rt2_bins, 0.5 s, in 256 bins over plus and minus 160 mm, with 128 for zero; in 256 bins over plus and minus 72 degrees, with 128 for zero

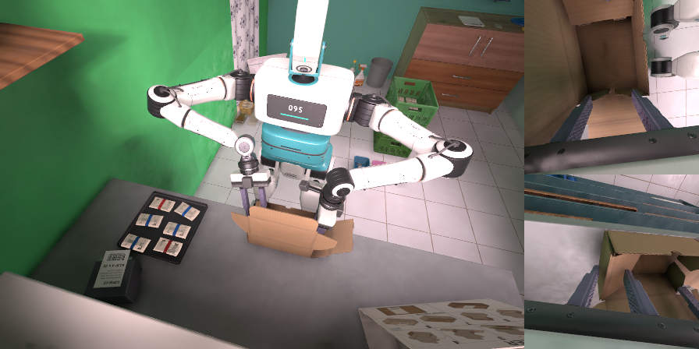R 420 -44 67, 42 30 -85, -13 95 27, 48. L 419 166 84, 1 -7 -100, -100 -7 0, 77. Base. Camera 906 124 878, -63 -20 -75, -32 95 2

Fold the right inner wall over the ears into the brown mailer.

0 129 128 105 106 113 122 159 128 128 128 128 128 128 101 128 128 128
